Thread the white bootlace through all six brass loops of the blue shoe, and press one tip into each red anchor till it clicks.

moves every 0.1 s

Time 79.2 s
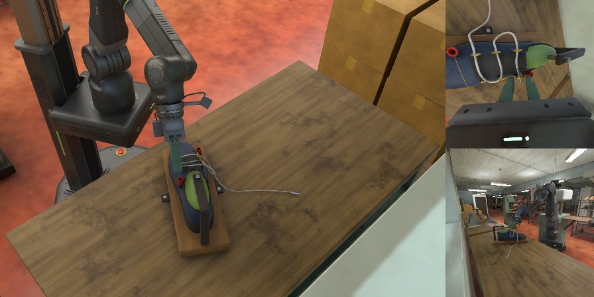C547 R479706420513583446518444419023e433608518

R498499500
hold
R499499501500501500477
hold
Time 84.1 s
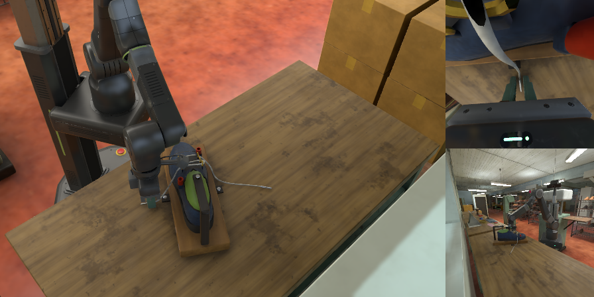C547 R462737417500600501521501402014e442622487

R504500502
R503500502
hold
hold
R500500501500500499486
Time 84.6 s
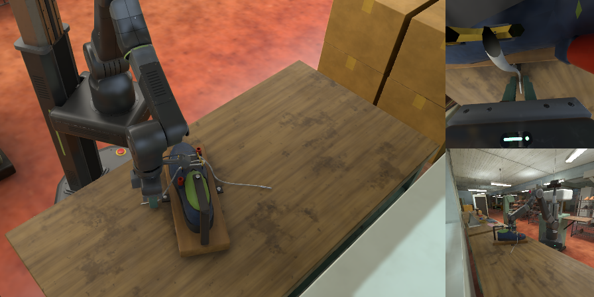C547 R463737417500600500522500402014e443622488

hold
R500500501500500500500
hold
hold
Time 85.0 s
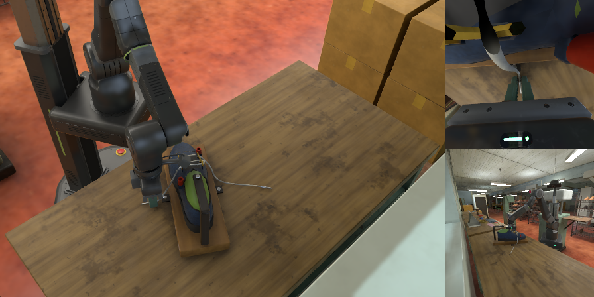C547 R463737417500600500522500402004e443622488

hold
hold
hold
hold
R500488501501501496500
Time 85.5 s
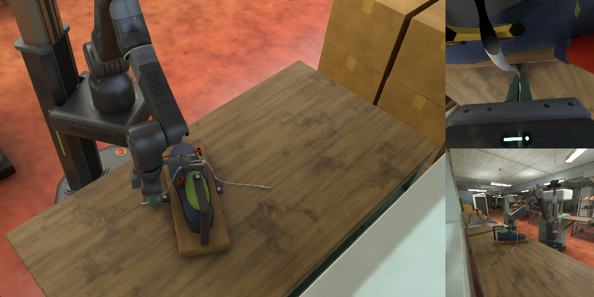C547 R463737417501600500522500402003e443622488

R500474501502503491500
R499460501504508479500
R501451501506512468500
R506448499504515461500
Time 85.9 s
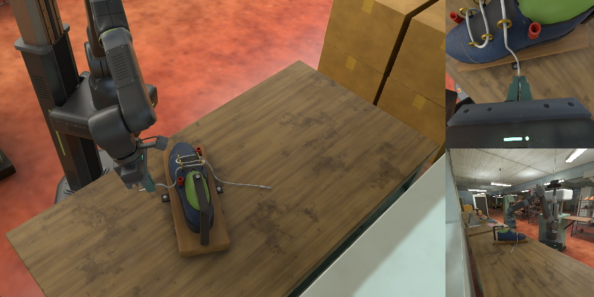C547 R463719417536593505509502400003e432616492

R512451498500517458500
R521455496496519458500
R528459493492520459500
R534464490490521463500
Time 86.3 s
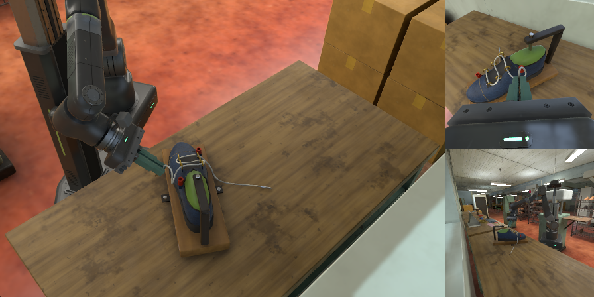C547 R473700415582555483480499402003e421612500

R536469489490521469500
R529486491494515480500
R519502494497508490500
R510506497
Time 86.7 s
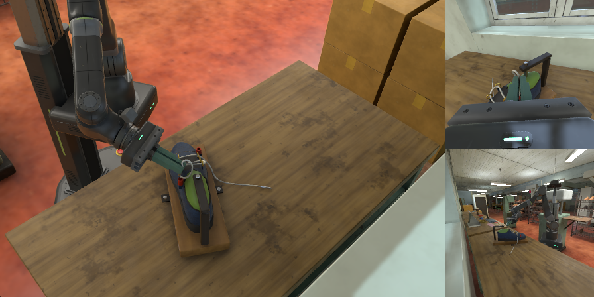C547 R484696411588531464462500407003e421612500

hold
R500500501
R500500501
hold
hold
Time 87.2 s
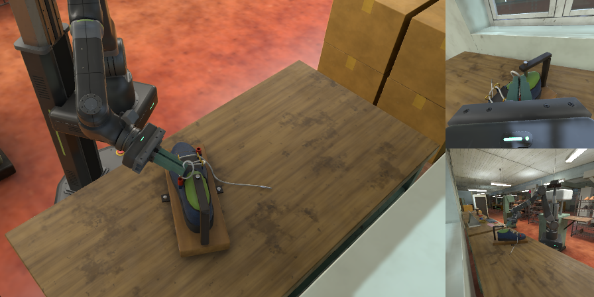C547 R485696411588531464462500407003e422612499

R500501502
R499503502
R499504501
R500505501
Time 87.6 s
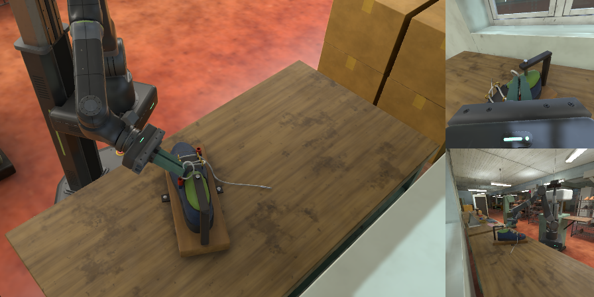C547 R484698411588531464462500407003e422612498

R500505502
R498504502
R496502503
R496502503
